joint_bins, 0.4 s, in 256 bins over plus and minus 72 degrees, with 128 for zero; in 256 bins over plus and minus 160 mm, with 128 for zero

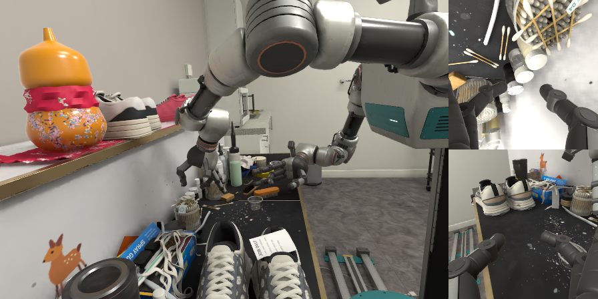R joints 7 32 -59 130 16 -24 96, 417 43 90, 42 89 -17, 91 -42 0, 47, tips 0 -34 145, 23 98 133, 0 31 146, -23 98 133. L joints 103 23 -125 78 -85 36 79, 692 81 105, 43 -25 -87, 86 40 31, 43, tips 0 31 145, 23 -98 133, 0 -29 147, -23 -98 133. Torso joints 631. Camera 428 777 373, 21 -95 -22, -98 -20 -8

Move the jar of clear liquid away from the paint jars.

128 128 128 128 128 128 128 96 128 128 128 128 128 128 128 128 128 128 128 128 127 127 128 127 128 128 128 87 128 128 128 128 128 128 128 128 128 128 128 128 128
